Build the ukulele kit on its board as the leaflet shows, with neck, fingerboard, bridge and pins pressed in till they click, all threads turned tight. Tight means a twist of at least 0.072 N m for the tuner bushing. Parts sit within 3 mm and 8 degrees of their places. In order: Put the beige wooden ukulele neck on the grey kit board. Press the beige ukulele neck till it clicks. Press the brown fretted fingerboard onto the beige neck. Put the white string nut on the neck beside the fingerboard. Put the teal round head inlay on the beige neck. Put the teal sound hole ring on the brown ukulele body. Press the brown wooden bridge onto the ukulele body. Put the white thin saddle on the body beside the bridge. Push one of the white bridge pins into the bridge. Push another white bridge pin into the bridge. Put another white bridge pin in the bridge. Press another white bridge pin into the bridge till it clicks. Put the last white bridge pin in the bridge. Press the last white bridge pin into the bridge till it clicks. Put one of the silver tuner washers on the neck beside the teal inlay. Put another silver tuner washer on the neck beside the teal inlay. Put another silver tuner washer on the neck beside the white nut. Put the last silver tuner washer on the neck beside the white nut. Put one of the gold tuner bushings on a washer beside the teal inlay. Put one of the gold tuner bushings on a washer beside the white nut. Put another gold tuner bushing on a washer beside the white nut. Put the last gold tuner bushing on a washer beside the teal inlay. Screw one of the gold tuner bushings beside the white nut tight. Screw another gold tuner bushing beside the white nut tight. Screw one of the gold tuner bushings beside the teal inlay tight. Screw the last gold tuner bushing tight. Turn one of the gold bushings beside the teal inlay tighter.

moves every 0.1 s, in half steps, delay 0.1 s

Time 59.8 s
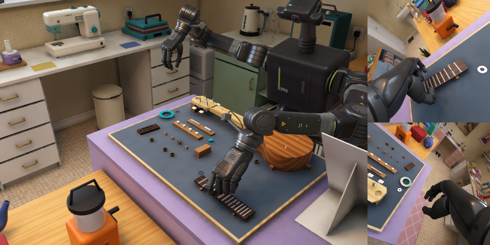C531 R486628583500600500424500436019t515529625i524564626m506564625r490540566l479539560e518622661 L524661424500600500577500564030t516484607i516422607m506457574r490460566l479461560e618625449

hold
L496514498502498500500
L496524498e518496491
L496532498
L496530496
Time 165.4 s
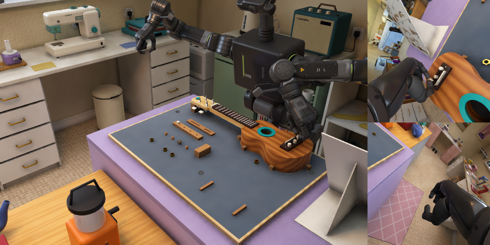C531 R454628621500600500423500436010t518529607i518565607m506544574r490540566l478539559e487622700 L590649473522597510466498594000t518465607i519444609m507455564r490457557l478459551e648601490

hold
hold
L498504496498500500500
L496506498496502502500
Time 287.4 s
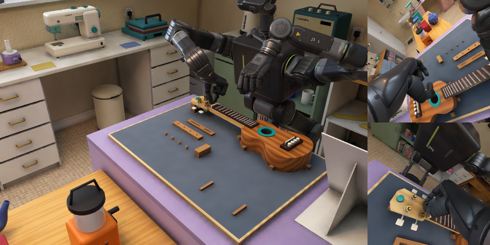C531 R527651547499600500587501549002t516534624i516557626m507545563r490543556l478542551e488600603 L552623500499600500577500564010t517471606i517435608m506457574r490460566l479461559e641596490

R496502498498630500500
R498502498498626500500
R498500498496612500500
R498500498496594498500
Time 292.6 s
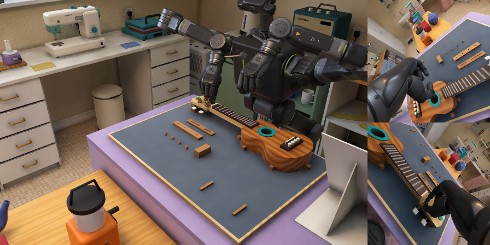C531 R526651547500600500444500417001t514535624i516558625m506544569r490540560l479539555e483590620 L552622500499600500577500564010t517471606i517435608m506457574r490460566l479461559e641596490

R496502500500614500500m500500497r500501497l500501498e580450416
R498502500500624500500
R498502500500628500500e586466421
R498502500500630500500t503514495m500500497r499501499l500501499e566498424
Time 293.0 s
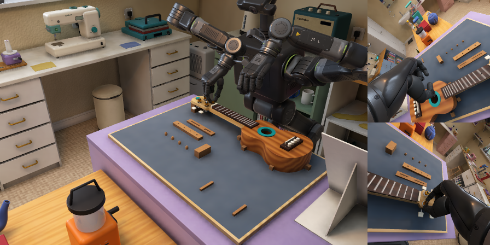C531 R526651547500600500402500480001t514535624i516558625m506544566r491541558l479540553e497584604 L552623500499600500577500564010t517471606i517435608m506457574r490460566l479461559e641596490

R498502500500630500500e544524432
R498502500502630500500
R498502500502628500500m500501499r500501499l500501499
R500502500500628500500
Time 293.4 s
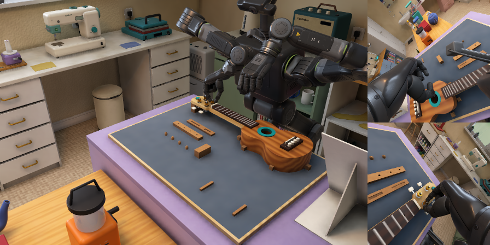C531 R526651547500600500422500562001t514535624i516558625m506544563r490542557l478541552e504590592 L552623500499600500577500564010t517471606i517435608m506457574r490460566l479461559e641596490

R500502500500628500500
R498502498500628500500e478528501
R498502496500630500500e449554513
R498502496498630498500
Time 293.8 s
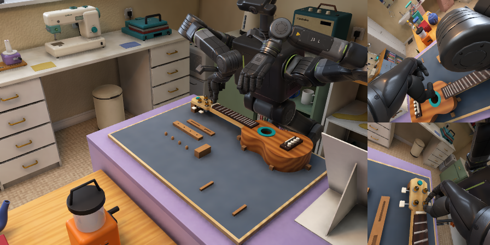C531 R527651547499600500497500600001t515535624i516558625m506545563r490542556l478542551e500598590 L552623500499600500577500564010t517471606i517435608m506457574r490460566l479461559e641596490

R496502498498628498500
R496502498500630500500e438498569
R498502496500630500500
R498502496500630498500
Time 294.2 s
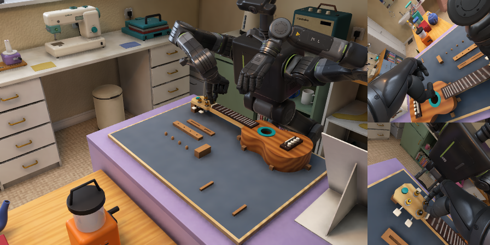C531 R527651547499600500574501567001t514535624i516558625m506545563r490542556l478542551e489601601 L552623500499600500577500564010t517471606i517435608m506457574r490460566l479461559e641596490

R496502496498632498500
R496502496498632498500
R496502496498630500500
R496502496498620500500
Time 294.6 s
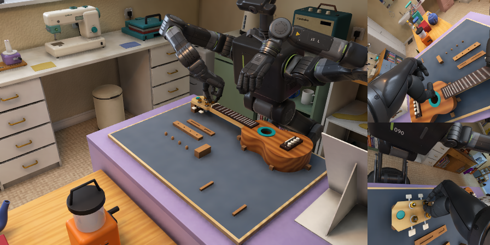C531 R526652547499600500599501485001t515535624i516558625m506545563r490542556l478542551e481594621 L552623501499600500577500564010t517471606i517435608m506457574r490460566l479461559e641596490

R496502496498606498500
R498500496498586498500
R498500496498562498500
R498500494498538500500t501507498i501494498
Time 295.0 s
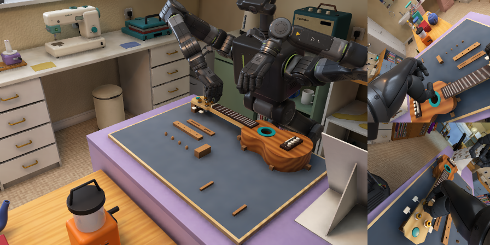C531 R526652547500600500569500427002t515535624i516558625m506545563r490542556l478542551e486581632 L552622501499600500577500564010t517471606i517435608m506457574r490460566l479461559e641596490

R498500494500518500500t501500500i500501500
R498498496t500499500
R498496498i500502500
R498494500500490500500i500501500
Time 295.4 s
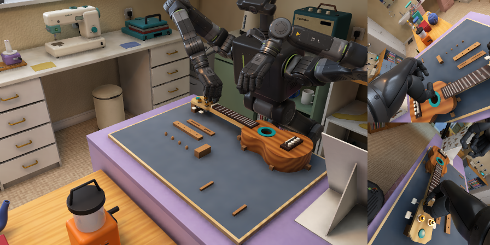C531 R526651546500600500559500419005t515532624i516559625m506545563r490542556l478542551e488578632 L552623500499600500577500564010t517471606i517435608m506457574r490460566l479461559e641596490

R498492502500472500500t501500500
R498494502500446500500t500497500i499503500
R498496500500422500500t500496500i499504500m500501503r500498503l500500502
R498498500500402500500i499504500m500499507r500498506l501498505
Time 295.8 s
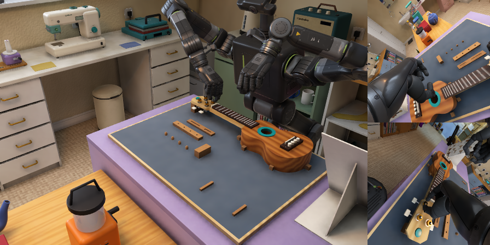C531 R526649547500600500577500436007t515531624i516561625m506545563r490542556l478542551e482587629 L552623500499600500577500564010t517471606i517435608m506457574r490460566l479461559e641596490

R498500498502386500500m500499504r500500505l500499503
R500500498502376500500i500501500m500499506r500500503l501498505
R500502498502372500500m500499505r500500502
R500502500500370500500r500500502e545520402
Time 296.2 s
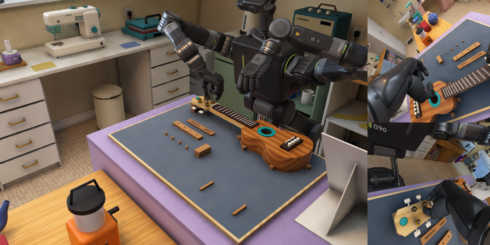C531 R526649547500600500600500507010t515529624i515565625m507544570r490541562l478540557e483599611 L552623500499600500577500564010t517471606i517435608m506457574r490460566l479461559e641596490

R498504500502368500500m500500502r500500502l500500502
R498504498502370502500m500500502r500500502
R498504498500370502500r500500502e564486431
R498502498500370502500e574444456
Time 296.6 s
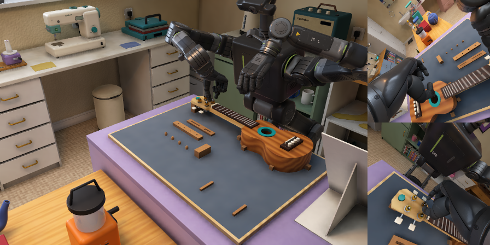C531 R526649548501600499559500581010t515529624i515565625m507543573r490541565l478539559e493602595 L552623500499600500577500564010t517471606i517435608m506457574r490460566l479461559e641596490

R496500498500370502500e581414476
R496500498500370504500e570418490
R496502498500370502500e542440506
R494504498500368502500
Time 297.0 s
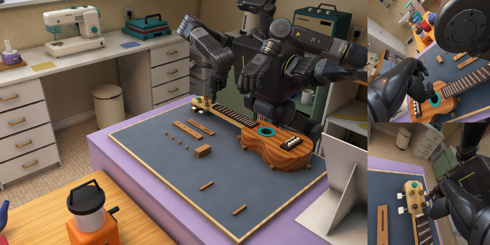C531 R526649547501600499487501599010t515529624i515565625m507543574r490541565l478539559e504592591 L552622500499600500577500564010t517471606i517435608m506457574r490460566l479461559e641596490

R494504498500370502500
R494502498500370502500e484472537
R496500498500372500500e485454555
R498502498500370500500e484444571
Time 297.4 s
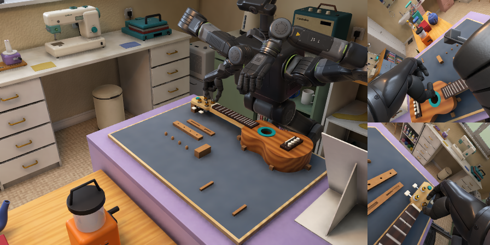C531 R526649547500600500410500544010t515529624i515565625m507543574r490541565l478539559e502585598 L552623500499600500577500564010t517471606i517435608m506457574r490460566l479461559e641596490

R498502498500370500500
R498502500502370500500
R498502498502372500500
R496506498500380500500
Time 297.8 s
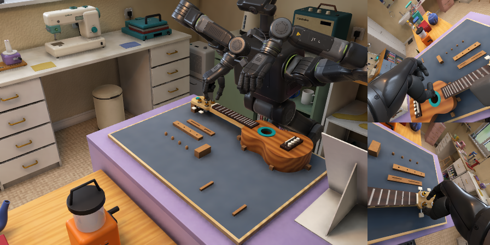C531 R526649547500600500409500459010t515529624i515565625m507543574r490541565l478539559e491584613 L552623500499600500577500564010t517471606i517435608m506457574r490460566l479461559e641596490

R498510500500396498500
R498512500500416498500
R498514498500438498500
R498514498500460498500t500505500i500497500
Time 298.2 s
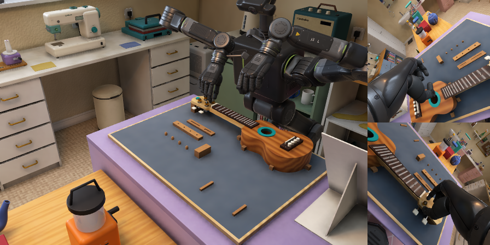C531 R526650547499600500454500411010t515529624i515565625m507543574r490541565l478539559e479594625 L552623500499600500577500564010t517471606i517435608m506457574r490460566l479461559e641596490

R498508498500478498500
R498504498i500496500
R498502498500502500500t500504500i500496500
Rt500504500i500496500
